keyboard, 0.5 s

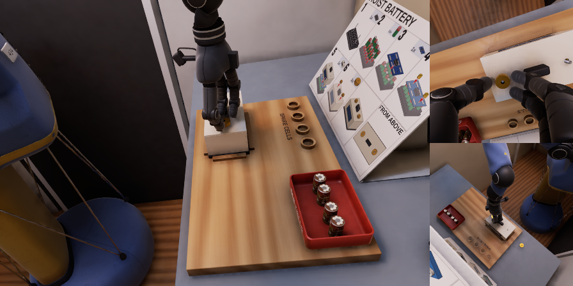R -38 386 554, 1 100 0, 34 0 94, 29, tips 0 -27 176, 15 25 178, -15 25 178. Base. Camera 515, -9 64 76, 99 15 0

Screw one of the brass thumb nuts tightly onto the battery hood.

> d2 q51
